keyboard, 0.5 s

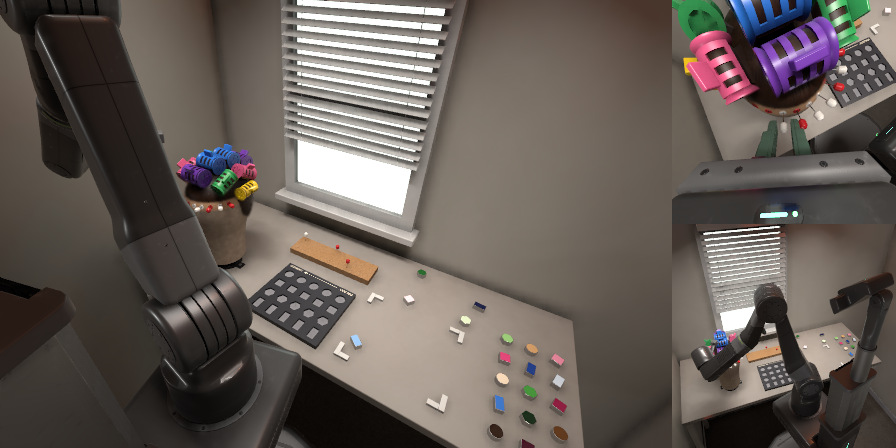R -380 425 700, 42 85 32, 61 0 -79, 19. Base. Camera 672, 4 56 83, 100 -6 0

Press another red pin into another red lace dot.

> a5 r27 s38 e1 j2 z9
